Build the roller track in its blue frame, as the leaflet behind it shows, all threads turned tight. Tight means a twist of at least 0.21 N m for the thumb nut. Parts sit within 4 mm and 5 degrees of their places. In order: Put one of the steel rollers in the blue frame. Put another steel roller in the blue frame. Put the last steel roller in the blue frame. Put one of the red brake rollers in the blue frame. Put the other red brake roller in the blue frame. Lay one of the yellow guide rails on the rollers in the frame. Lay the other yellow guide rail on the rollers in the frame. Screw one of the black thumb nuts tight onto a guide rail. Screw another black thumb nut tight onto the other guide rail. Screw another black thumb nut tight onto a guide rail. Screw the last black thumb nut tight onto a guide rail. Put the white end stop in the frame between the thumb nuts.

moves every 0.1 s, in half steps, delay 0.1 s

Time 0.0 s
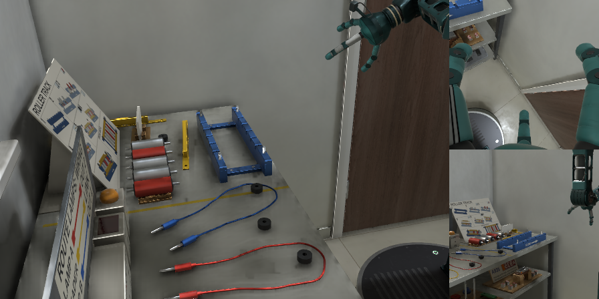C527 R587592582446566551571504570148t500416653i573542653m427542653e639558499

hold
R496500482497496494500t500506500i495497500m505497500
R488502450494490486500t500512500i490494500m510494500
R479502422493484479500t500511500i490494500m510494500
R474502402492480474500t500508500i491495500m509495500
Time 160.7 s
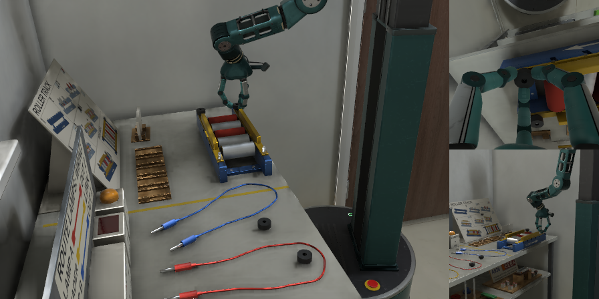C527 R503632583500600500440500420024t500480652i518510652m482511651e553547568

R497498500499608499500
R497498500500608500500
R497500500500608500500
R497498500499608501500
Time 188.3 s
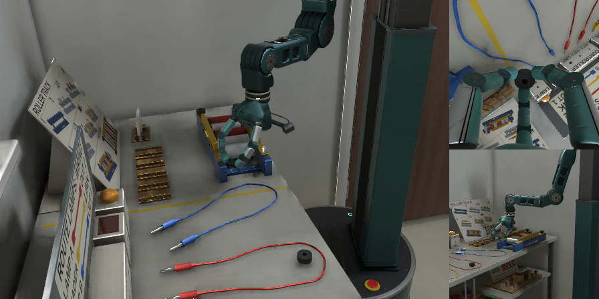C527 R500626481460576448463435433024t500481652i518510652m482511652e556568551

R480490539553430532500
R480490539556430523500
R478490538556428515500
R480490537557426506500
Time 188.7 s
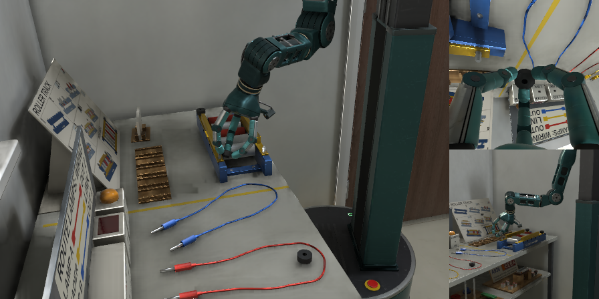C527 R495624491468586461518466408024t500481652i518510652m482511652e557567550

R481490535554424498500
R481490535551424489500
R481496535547426485500
R481502532541428482500
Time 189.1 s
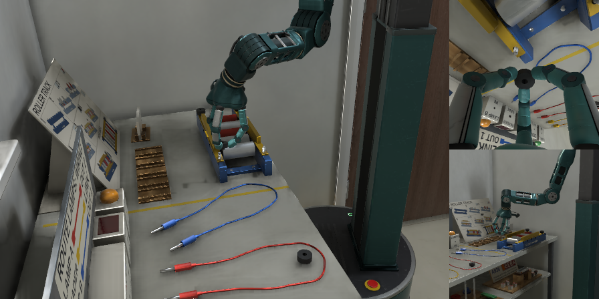C527 R491623500490599488572499430024t500481652i518510652m482511652e552565546

R487516524528446483500
R494528511513472490500
R500526506
R501512501501498501500
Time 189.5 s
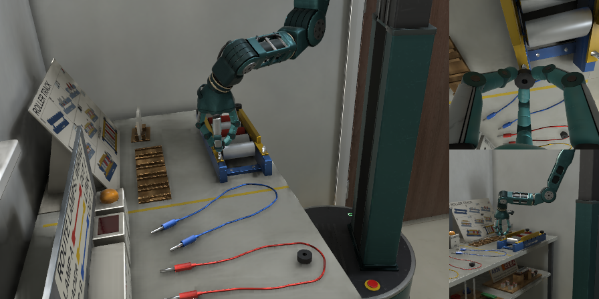C527 R490627504500600500587500451024t500481652i518510652m482511652e549564544

R500502500501500501500
hold
R500500500
R500502500
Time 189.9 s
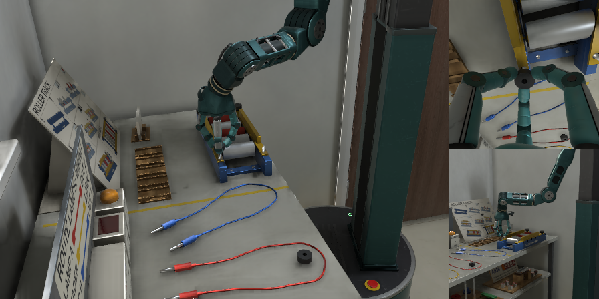C527 R490628504500600500587500451024t500481652i518510652m482511652e549564544

R501506499
R500508497
R500508500
R500506500
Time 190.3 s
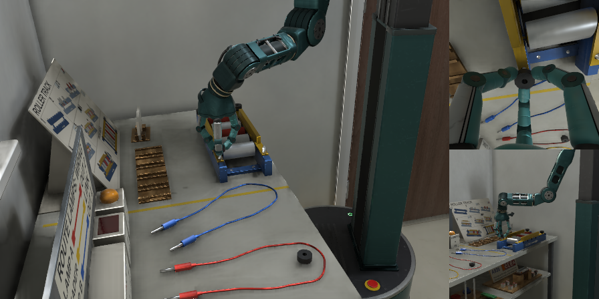C527 R490629503500600500587500451024t500481652i518510652m482511652e549564544

hold
hold
R500500500
R500504500
R500510500
